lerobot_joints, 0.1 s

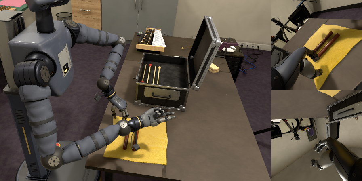R joints 13 25 -32 103 -42 -8 -58, 625 -125 896, 88 -10 46, 31 86 -40, 33, tips 15 23 124, 24 71 125, 6 70 125, -10 40 66, -21 39 60. L joints 66 38 -120 125 5 -69 98, 368 86 675, 2 -1 -100, -95 31 -2, 33, tips 15 -23 125, 24 -70 125, 6 -70 126, -10 -40 66, -21 -39 60. Torso joints 614. Base. Camera 477 -980 1608, -2 82 -57, 100 7 6
{"right_j1.pos": 13.3, "right_j2.pos": 25.1, "right_j3.pos": -31.6, "right_j4.pos": 102.9, "right_j5.pos": -42.0, "right_j6.pos": -8.3, "right_j7.pos": -57.6, "right_grip.pos": 34, "right_thumb_x.pos": 15.0, "right_thumb_y.pos": 23.0, "right_thumb_z.pos": 124.5, "right_index_x.pos": 23.7, "right_index_y.pos": 70.8, "right_index_z.pos": 125.2, "right_middle_x.pos": 6.0, "right_middle_y.pos": 70.4, "right_middle_z.pos": 125.4, "right_ring_x.pos": -10.3, "right_ring_y.pos": 40.0, "right_ring_z.pos": 66.3, "right_little_x.pos": -21.0, "right_little_y.pos": 39.0, "right_little_z.pos": 59.6, "left_j1.pos": 65.6, "left_j2.pos": 38.2, "left_j3.pos": -119.9, "left_j4.pos": 125.4, "left_j5.pos": 4.5, "left_j6.pos": -69.2, "left_j7.pos": 98.4, "left_grip.pos": 34, "left_thumb_x.pos": 15.3, "left_thumb_y.pos": -22.6, "left_thumb_z.pos": 124.8, "left_index_x.pos": 23.7, "left_index_y.pos": -70.3, "left_index_z.pos": 125.3, "left_middle_x.pos": 6.1, "left_middle_y.pos": -70.4, "left_middle_z.pos": 125.6, "left_ring_x.pos": -9.9, "left_ring_y.pos": -39.9, "left_ring_z.pos": 66.0, "left_little_x.pos": -21.0, "left_little_y.pos": -39.3, "left_little_z.pos": 59.5, "t1.pos": 613.8, "forward.pos": 0.0, "left.pos": 0.0, "turn_left.pos": 0.0}

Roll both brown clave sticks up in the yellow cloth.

{"right_j1.pos": 4.6, "right_j2.pos": 18.1, "right_j3.pos": -28.5, "right_j4.pos": 108.6, "right_j5.pos": -35.2, "right_j6.pos": -22.7, "right_j7.pos": -42.6, "right_grip.pos": 34, "right_thumb_x.pos": 15.1, "right_thumb_y.pos": 23.1, "right_thumb_z.pos": 124.5, "right_index_x.pos": 22.9, "right_index_y.pos": 70.5, "right_index_z.pos": 125.5, "right_middle_x.pos": 6.0, "right_middle_y.pos": 70.3, "right_middle_z.pos": 125.4, "right_ring_x.pos": -10.0, "right_ring_y.pos": 40.1, "right_ring_z.pos": 66.8, "right_little_x.pos": -20.6, "right_little_y.pos": 39.0, "right_little_z.pos": 59.6, "left_j1.pos": 65.6, "left_j2.pos": 38.2, "left_j3.pos": -119.9, "left_j4.pos": 125.4, "left_j5.pos": 4.4, "left_j6.pos": -69.2, "left_j7.pos": 98.4, "left_grip.pos": 34, "left_thumb_x.pos": 15.2, "left_thumb_y.pos": -22.7, "left_thumb_z.pos": 124.8, "left_index_x.pos": 23.7, "left_index_y.pos": -70.3, "left_index_z.pos": 125.3, "left_middle_x.pos": 6.1, "left_middle_y.pos": -70.3, "left_middle_z.pos": 125.7, "left_ring_x.pos": -9.9, "left_ring_y.pos": -39.8, "left_ring_z.pos": 66.0, "left_little_x.pos": -21.3, "left_little_y.pos": -39.3, "left_little_z.pos": 58.9, "t1.pos": 614.2, "forward.pos": 0.0, "left.pos": 0.0, "turn_left.pos": 0.0}
